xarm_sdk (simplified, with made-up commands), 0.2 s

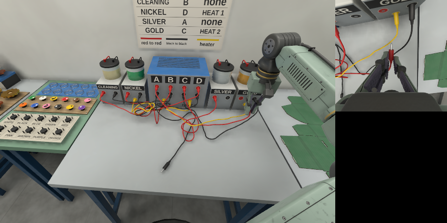R 726 -294 901, 3 -2 -100, -18 -98 1, 11. Base. Camera 240 5 1301, 75 5 -66, 6 -100 0
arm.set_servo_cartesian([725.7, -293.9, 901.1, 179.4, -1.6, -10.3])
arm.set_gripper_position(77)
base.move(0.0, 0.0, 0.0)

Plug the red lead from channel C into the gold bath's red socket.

arm.set_servo_cartesian([763.9, -296.5, 901.1, 180.0, -2.5, -2.3])
arm.set_gripper_position(0)
base.move(-0.1, 0.0, 0.0)
